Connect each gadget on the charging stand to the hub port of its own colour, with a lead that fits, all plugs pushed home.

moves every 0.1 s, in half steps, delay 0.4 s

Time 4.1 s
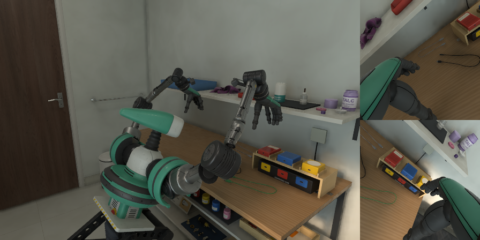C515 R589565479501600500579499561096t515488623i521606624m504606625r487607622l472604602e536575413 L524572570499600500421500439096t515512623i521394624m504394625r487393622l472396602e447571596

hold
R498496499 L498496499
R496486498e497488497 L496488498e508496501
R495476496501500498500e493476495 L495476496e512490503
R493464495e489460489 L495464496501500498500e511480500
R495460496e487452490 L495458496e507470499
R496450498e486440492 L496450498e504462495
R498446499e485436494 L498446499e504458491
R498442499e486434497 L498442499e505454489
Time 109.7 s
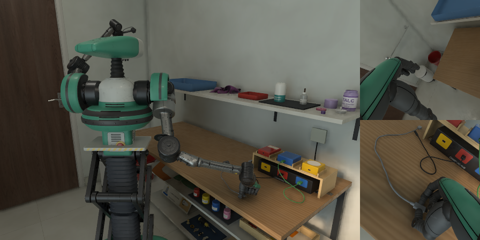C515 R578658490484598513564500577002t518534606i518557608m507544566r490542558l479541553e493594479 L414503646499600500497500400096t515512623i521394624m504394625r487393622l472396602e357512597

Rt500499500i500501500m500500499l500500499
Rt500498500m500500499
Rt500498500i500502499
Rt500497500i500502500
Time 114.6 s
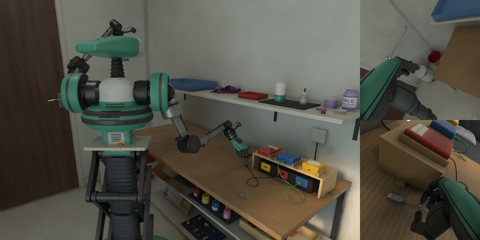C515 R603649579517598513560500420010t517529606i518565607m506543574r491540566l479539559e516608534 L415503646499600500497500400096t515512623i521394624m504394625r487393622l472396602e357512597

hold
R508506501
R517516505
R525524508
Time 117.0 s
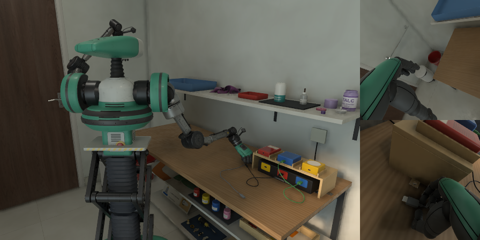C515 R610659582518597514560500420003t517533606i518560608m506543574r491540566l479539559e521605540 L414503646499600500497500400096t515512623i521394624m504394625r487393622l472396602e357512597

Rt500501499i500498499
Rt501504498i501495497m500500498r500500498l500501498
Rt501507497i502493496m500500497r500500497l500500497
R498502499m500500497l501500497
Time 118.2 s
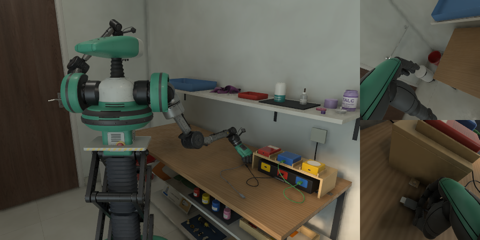C515 R610659581518597514560500420000t518537606i519552607m506543568r490540560l479539554e521605540 L414503646499600500497500400096t515512623i521394624m504394625r487393622l472396602e357512597

R499492502m500501498r500501499l500501499
R497486503t501505498i501496498
R483478495t500503499i500497499m500501500r500502499
R466472484m500500501r499501500l500500501
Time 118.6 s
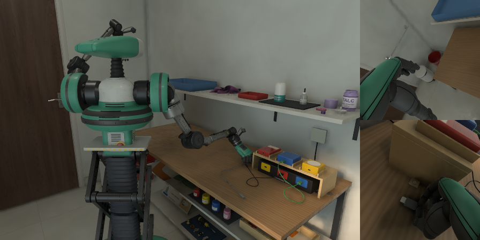C515 R610659581518597514559500420000t518537606i519552607m506544564r490541557l479541552e521605540 L414503646499600500497500400096t515512623i521394624m504394625r487393622l472396602e357512597

R443462466m500500502r500500501
R432454446499502502500t501504498i501496498r500500501
R431452420497504501500t501505497i501495497
R444458401497506501500t501506497m500500499r500501499l501500499
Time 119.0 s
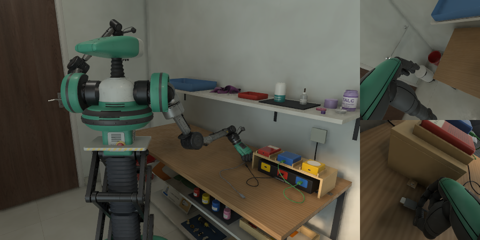C515 R607655580518597514560500420000t517537607i519552608m506545563r490542557l478541551e518607537 L415503646499600499497499400096t515512623i521394624m504394625r487393622l472396602e357512597

R464468383497508503500t501507497i501494497e456506417
R484480377498508504500t501507496e466498421
R505494372498508504500t501508496i502493496m500501499e475492429
R523506377497508503500t500507496i501494496r499500499e482488443
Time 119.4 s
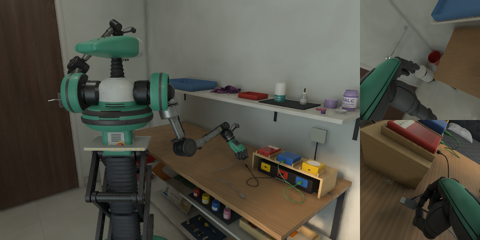C515 R594647566518597512558500418000t518537607i519552608m506545564r490543557l478541552e507611524 L414503646499600499497499400096t515512623i521394624m504394625r487393622l472396602e357512597

R538516392497508501500t500506497i500494497l500501500e499488461
R544522414497506501500t500504498i499497498e511488474
R538522444t501504498i501496498m500499501r500500501l500500501
R529516471t501505498i501495497
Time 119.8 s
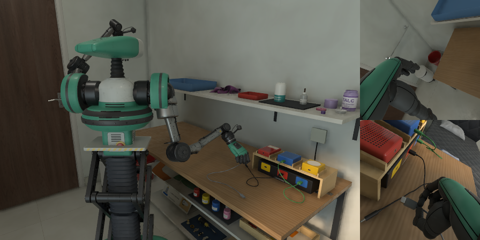C515 R594645542517598511554500416000t518537607i521552608m506545563r490543556l479541551e501610509 L414503646499600500497500400096t515512623i521394624m504394625r487393622l472396602e357512597

R515510489500502500500t501506497
Rt501504498i501496498
Rm500500501
Rr500499501l501499501
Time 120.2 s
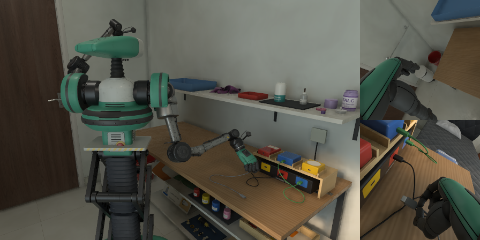C515 R601649529516598509551500414000t517537607i519552608m506545564r490543557l478542552e504608506 L415503646499600500497500400096t515512623i521394624m504394625r487393622l472396602e357512597

Rm500500502
hold
hold
hold
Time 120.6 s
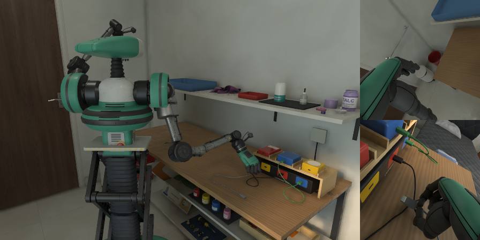C515 R602649529516598509551500414000t517537607i520552609m506544565r490542558l478541552e504608506 L414503646499600500497500400096t515512623i521394624m504394625r487393622l472396602e357512597

hold
hold
hold
R508500506500498504500
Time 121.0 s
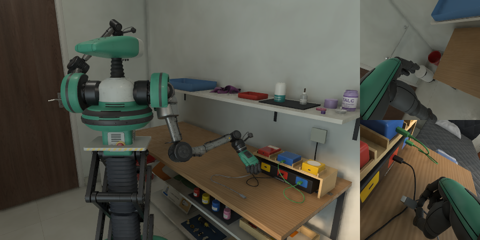C515 R602649529516598509551500414000t517537607i520552609m506544566r490542558l479541553e504608506 L415503646499600500497500400096t515512623i521394624m504394625r487393622l472396602e357512597

R521498513501494509500r500500501l500500501
R533496520502492512500t500503498i500497498m500500501
R540498523501492513500r500500501
R539498525502492512500m500499501l501500501
R534498523502494510500r500500501
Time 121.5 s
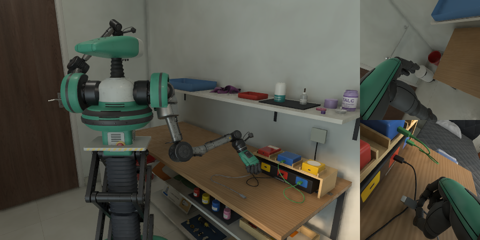C515 R604649530512599510553502415000t517537607i520552608m506544566r490542559l478541553e507608507 L414503646500600500497500400096t515512623i521394624m504394625r487393622l472396602e357512597

R525498517501496507500
R517498511
R510498506
R506500502
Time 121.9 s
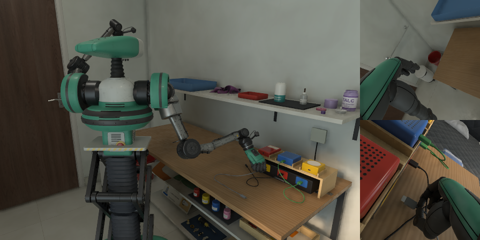C515 R610649535505599512556507418000t517537607i519552608m506544567r490542560l479540554e516606512 L415503646499600500497500400096t515512623i521394624m504394625r487393622l472396602e357512597

hold
hold
hold
R501498503
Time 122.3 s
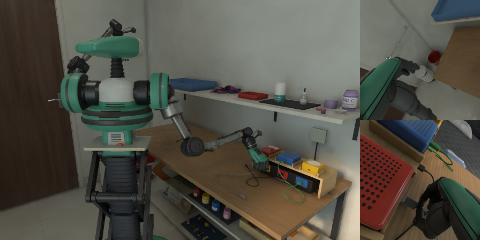C515 R613649536503599512557508418000t517537607i519552608m506543567r490542560l479540555e519605514 L415503646499600500497500400096t515512623i521394624m504394625r487393622l472396602e357512597

R503496503
R502496505
R503498503
R503498503
hold
R501500503
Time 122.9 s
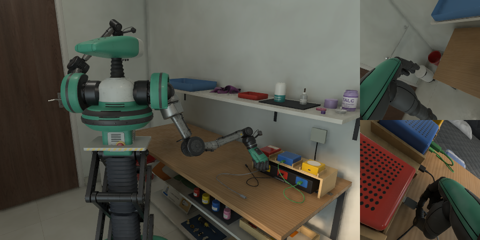C515 R613649537503599512557508418000t517537607i519552608m506543567r490542560l479540555e520605514 L415503646499600500497500400096t515512623i521394624m504394625r487393622l472396602e357512597

R504500502
hold
R503498503
R502498505
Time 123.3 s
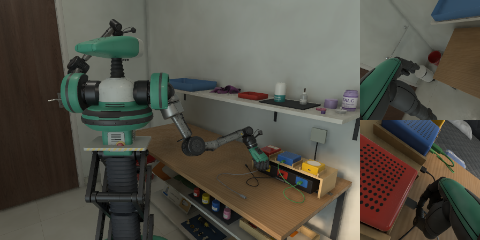C515 R614648537503599512557508418000t517537607i519552608m506543567r490542560l479540555e520604515 L415503646499600500497500400096t515512623i521394624m504394625r487393622l472396602e357512597

R504498506
hold
R504500506i501496498
R506500507t501504498r500500499
